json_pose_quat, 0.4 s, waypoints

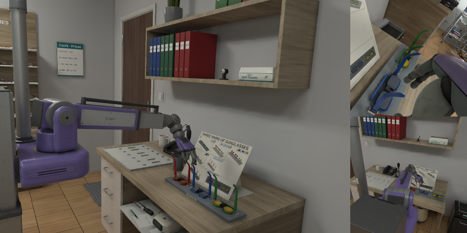R 697 12 173, 16 1 -99, -2 -100 -1, 53, tips 14 14 121, 24 82 123, 7 82 123, -9 31 78, -18 32 70. Base. Camera -136 -1061 618, 55 82 -15, 83 -56 4
{"arm": {"position": [0.697, 0.012, 0.173], "rotation": [0.005, -0.997, 0.011, -0.079], "gripper": 0.053, "thumb": [0.014, 0.014, 0.121], "index": [0.024, 0.082, 0.123], "middle": [0.007, 0.082, 0.123], "ring": [-0.009, 0.031, 0.078], "little": [-0.018, 0.032, 0.070]}, "base": [0.000, 0.000, 0.000]}

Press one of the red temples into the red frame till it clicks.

{"arm": {"position": [0.701, 0.012, 0.156], "rotation": [0.002, -0.997, 0.007, -0.082], "gripper": 0.056, "thumb": [0.016, 0.011, 0.123], "ring": [-0.009, 0.031, 0.077]}}
